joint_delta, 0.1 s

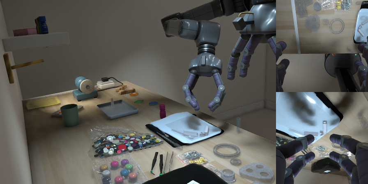R joints 73 29 -85 100 -120 62 120, 585 131 100, 37 36 -86, -70 71 0, 33, tips 22 -25 176, 22 26 176, -22 26 176, -22 -26 176. L joints 80 73 -74 99 -92 98 -65, 564 349 224, 0 0 -100, 0 -100 0, 151, tips 22 88 176, 22 -88 176, -22 -88 176, -22 88 176. Torso joints 617. Camera 1087 806 390, -36 -89 -26, -91 40 -10

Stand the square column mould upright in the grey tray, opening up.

R466535494542416413533489t500505498i500493498m500493498r500506498 L500500500500500500501500
